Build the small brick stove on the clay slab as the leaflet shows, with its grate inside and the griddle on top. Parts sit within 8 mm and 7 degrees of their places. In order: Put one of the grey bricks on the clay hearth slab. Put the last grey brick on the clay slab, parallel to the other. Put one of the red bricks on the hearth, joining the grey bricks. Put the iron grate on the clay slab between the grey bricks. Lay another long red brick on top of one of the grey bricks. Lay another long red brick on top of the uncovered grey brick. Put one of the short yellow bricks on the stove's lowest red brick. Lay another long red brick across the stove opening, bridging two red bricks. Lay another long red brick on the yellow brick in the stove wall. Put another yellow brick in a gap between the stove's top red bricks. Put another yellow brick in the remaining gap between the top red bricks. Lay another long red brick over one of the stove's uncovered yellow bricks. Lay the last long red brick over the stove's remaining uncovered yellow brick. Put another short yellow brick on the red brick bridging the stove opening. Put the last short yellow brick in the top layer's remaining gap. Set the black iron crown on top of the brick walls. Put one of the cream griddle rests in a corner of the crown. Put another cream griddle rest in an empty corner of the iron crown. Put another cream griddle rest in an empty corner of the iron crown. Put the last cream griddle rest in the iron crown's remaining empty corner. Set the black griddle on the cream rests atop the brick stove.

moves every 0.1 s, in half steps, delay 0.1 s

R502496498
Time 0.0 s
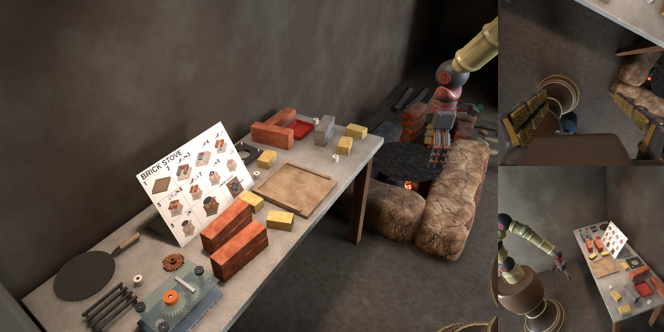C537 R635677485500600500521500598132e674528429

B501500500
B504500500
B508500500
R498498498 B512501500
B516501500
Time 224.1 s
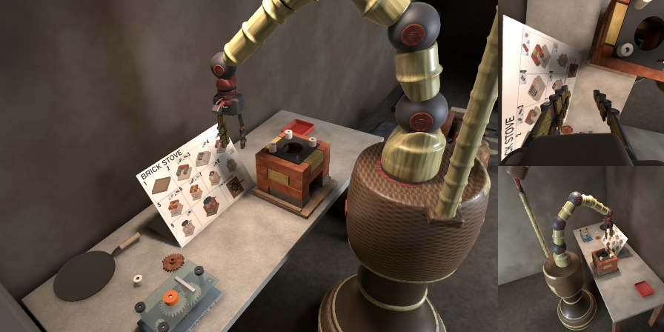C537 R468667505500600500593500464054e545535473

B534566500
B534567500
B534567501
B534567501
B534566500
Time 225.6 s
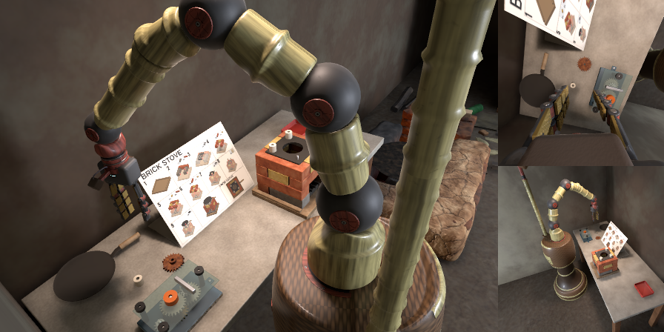C537 R404667424500600500593500464054e482535394

B511522500
B508516500
B505510500
hold
hold
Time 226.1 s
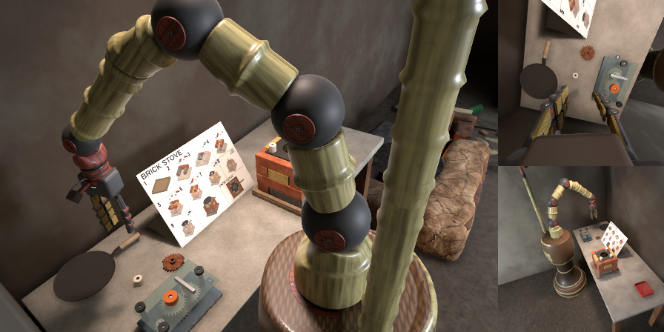C537 R398667416500600500593500464054e477535388

hold
hold
hold
R500524500
R498554502
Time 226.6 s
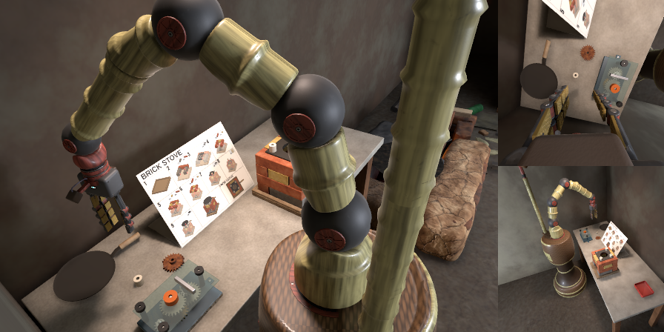C537 R397667417500600500593500464054e476535388

R493582505
R485594507
R485602507
R489602505
R492598503
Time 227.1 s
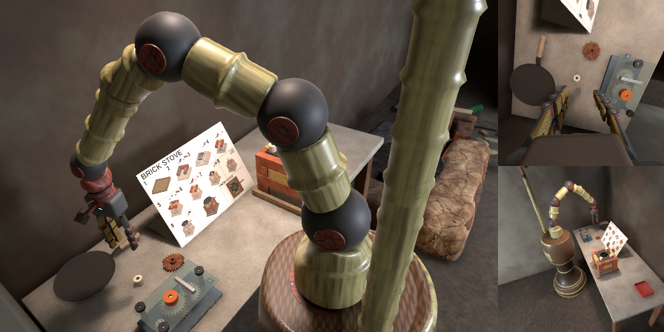C537 R395688418501600500593499464054e466546392

R498594502
R498582500
R500572500
R500560500
R504550500
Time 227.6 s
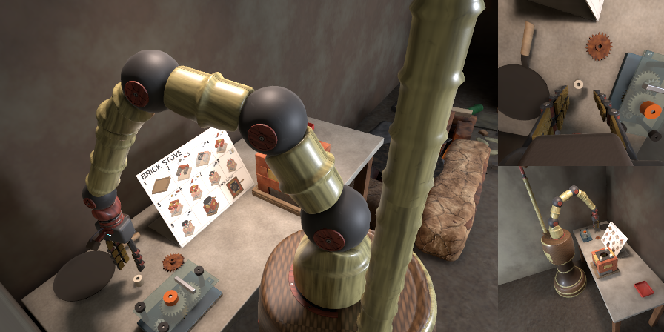C537 R393714418501600500593499464054e453563396

R502526500
hold
hold
hold
hold
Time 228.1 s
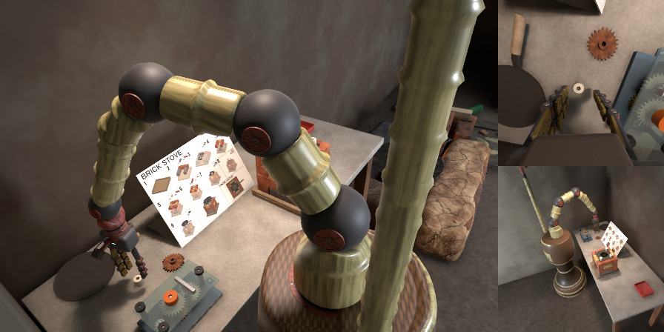C537 R393719418500600500593500464054e452565397

R502498500
R500506502
R497520508
R497532510
R497538508
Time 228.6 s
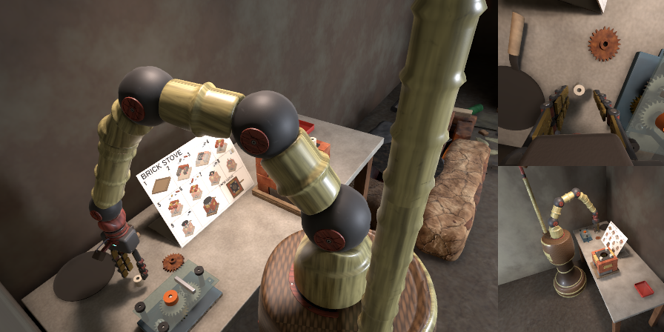C537 R392723419500600500593500464054e451567398

R500536502
R502530498
R502518498
hold
hold
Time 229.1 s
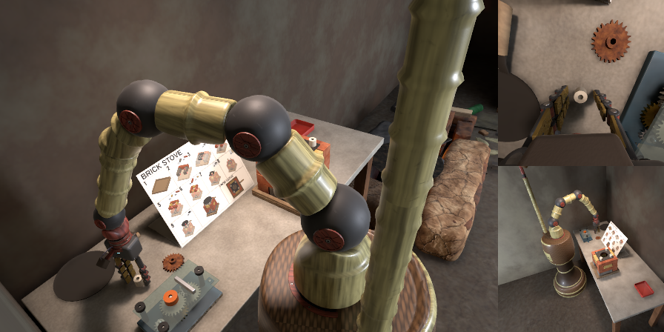C537 R392731420500600500593500464054e448574399

R502496500
hold
R502498500500500500464
hold
hold
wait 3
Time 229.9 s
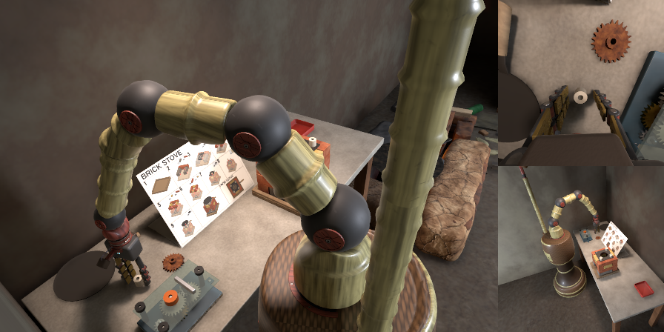C537 R392731420500600500593500464053e448575399

hold
hold
hold
hold
hold
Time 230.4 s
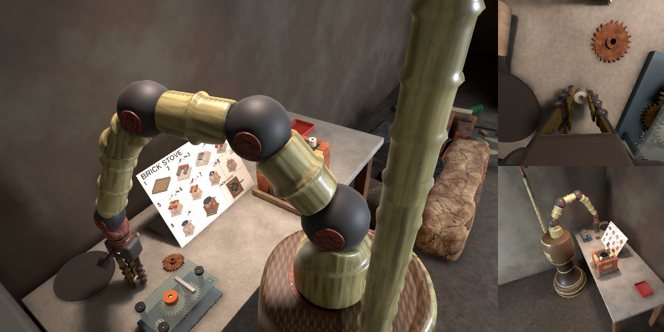C537 R392731420500600500593500464025e448575399

R502496500500500500492
R506484503
R512464505
R528446517
R555436534
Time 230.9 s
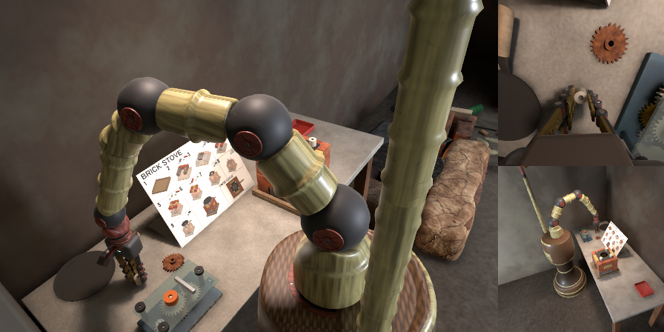C537 R393728420500600500593500464025e449572399

R576436546
R583440551
R587444553
R591448556
R591450556
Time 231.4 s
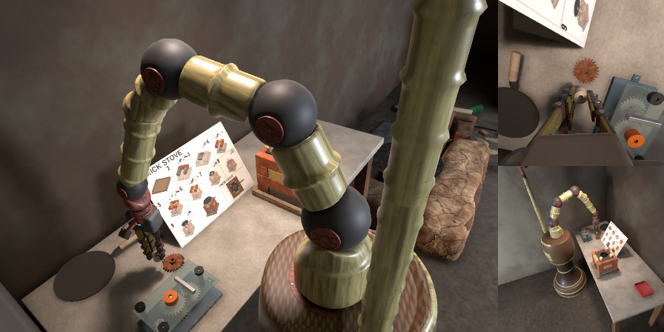C537 R411713432499600500593501464025e464557404

R593452556
R593452556
R593452556
R593454556
R595456556
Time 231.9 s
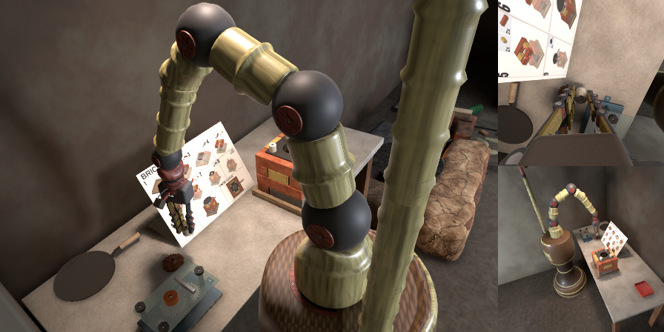C537 R435701447499600499593501464025e482545409

R595456556
R595456558
R595458558
R595460558
R595460556
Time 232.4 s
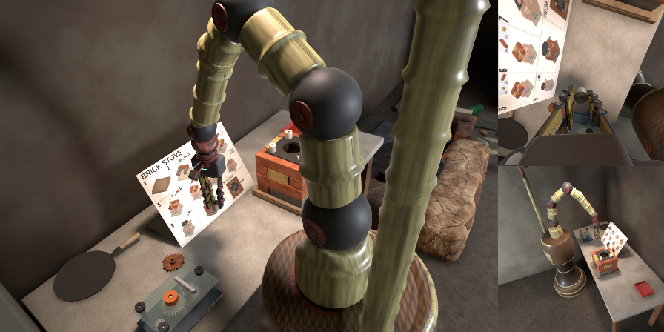C537 R462689464499600499593501464025e502536413

R595460556
R597460558
R596462560
R596464560
R597466558
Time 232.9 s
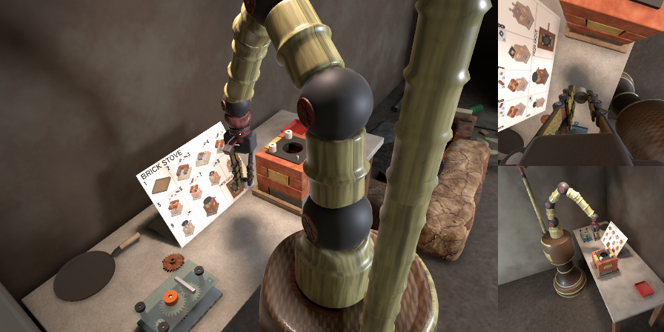C537 R486680479499600499593501464025e515532415

R597466558
R597466558
R597470558
R595474558
R589480555
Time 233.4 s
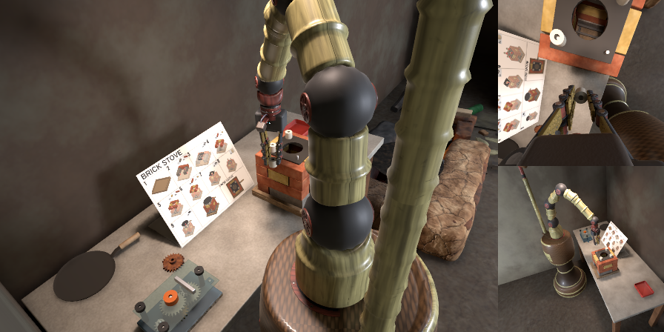C537 R509673493499600499593501464025e524532418

R579486548
R567498537
R551510529
R534514518
R515506508
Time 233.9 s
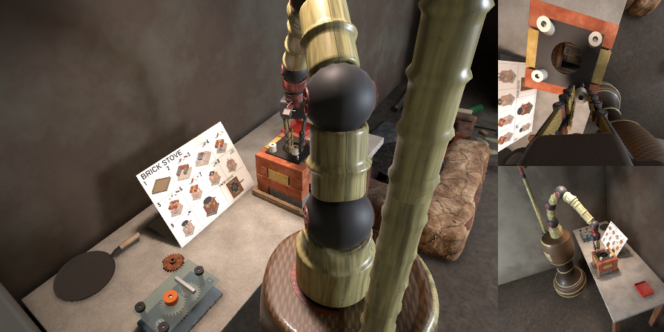C537 R528672505500600499593500464025e531534425

hold
hold
hold
hold
hold
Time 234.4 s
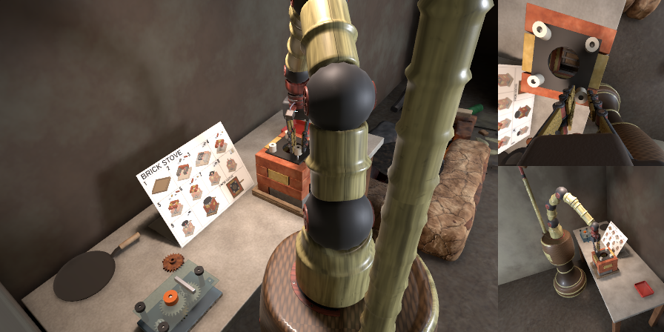C537 R529673506500600500593500464025e532535426

hold
hold
R498500498
R496506498
R498516498
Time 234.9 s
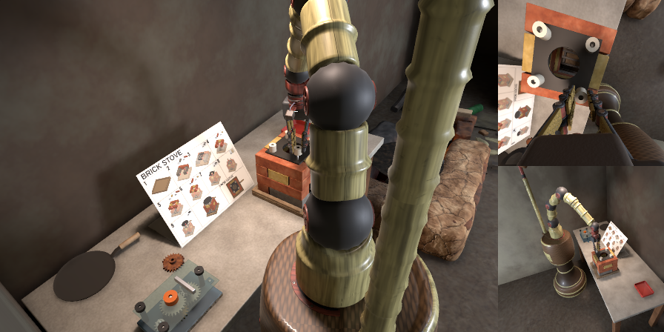C537 R529673506500600500593500464025e532535426

R500522498
R502524498
R502522496
hold
hold
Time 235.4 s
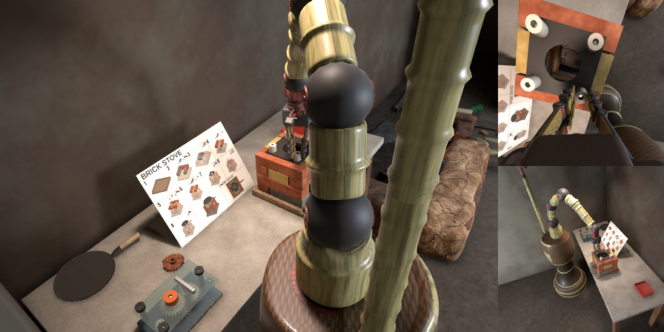C537 R529679506500600500593500464025e531538429

hold
R500500496500500500529
hold
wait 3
R502498498
hold
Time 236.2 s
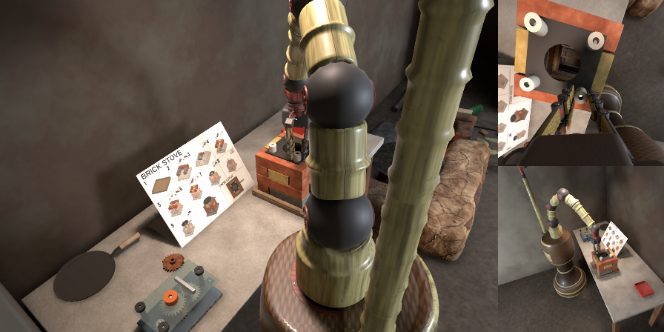C537 R529680506500600500593500464036e531538430

hold
hold
hold
R498482496
R496456496
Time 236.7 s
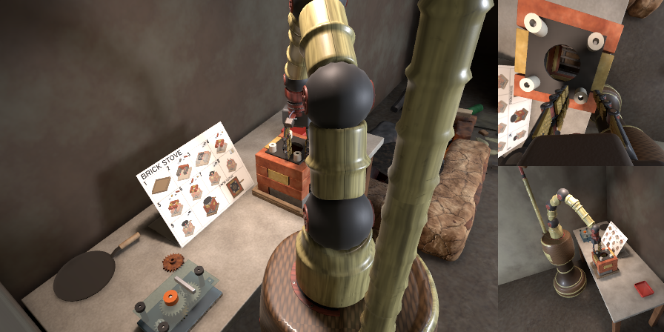C537 R529680506500600500593500464054e531538429

R475438489500502500500
R442440480500506500500
R413452471500508500500
R399460469500508500500
R397466469500506500500
